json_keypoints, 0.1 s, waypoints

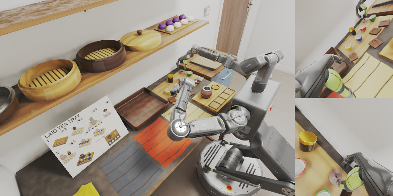R 689 -270 72, 1 1 -100, 98 18 1, 41, tips 15 19 124, 24 75 125, 6 75 125, -10 40 66, -21 39 60. L 421 171 146, 0 0 -100, -94 34 0, 96, tips 15 12 123, 24 -106 124, 7 -106 126, -10 -40 66, -22 -39 59. Base. Camera -74 903 939, 56 -50 -66, -73 -67 -11
{"right": {"points": [688.8, -271.3, 191.9, 659.3, -275.8, 71.6, 719.7, -264.9, 72.1], "thumb": [14.9, 18.7, 124.2], "index": [23.8, 75.0, 125.3], "middle": [6.2, 75.1, 125.2], "ring": [-9.8, 40.1, 66.0], "little": [-21.3, 39.0, 59.8]}, "left": {"points": [421.1, 170.2, 265.7, 366.2, 190.5, 145.9, 475.3, 151.0, 145.4], "thumb": [15.0, 12.4, 123.0], "index": [23.6, -105.8, 124.1], "middle": [6.7, -106.4, 125.6], "ring": [-10.0, -40.3, 65.6], "little": [-21.6, -39.1, 59.0]}, "base": [0.0, 0.0, 0.000]}

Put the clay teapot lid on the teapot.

{"right": {"points": [688.9, -271.1, 187.6, 662.4, -274.9, 67.4, 716.6, -265.0, 67.8], "thumb": [14.9, 23.7, 124.2], "index": [23.8, 70.1, 125.3], "middle": [6.2, 70.1, 125.2], "ring": [-9.8, 40.1, 64.8], "little": [-21.1, 39.1, 60.2]}, "left": {"points": [421.0, 170.1, 266.0, 365.7, 189.3, 146.2, 475.3, 151.3, 145.7], "thumb": [15.0, 12.3, 123.1], "index": [23.6, -105.9, 124.8], "middle": [6.8, -106.4, 125.6], "ring": [-10.1, -40.6, 64.9], "little": [-21.4, -39.2, 59.1]}, "base": [-0.8, 0.0, 0.000]}
